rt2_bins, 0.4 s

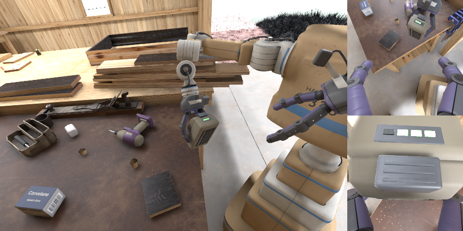R 338 -342 147, 29 47 -83, 95 -25 20, 72, tips 0 -45 146, 0 44 146. L 321 -125 328, 27 -65 -71, -96 -27 -11, 122, tips 0 70 146, 0 -69 146. Camera 675 -57 596, -50 -61 -62, -72 69 -10

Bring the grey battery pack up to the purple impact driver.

0 144 194 150 106 128 184 140 128 128 128 128 128 128 131 119 110 143 119 119 8 128 128 128 128 128 128
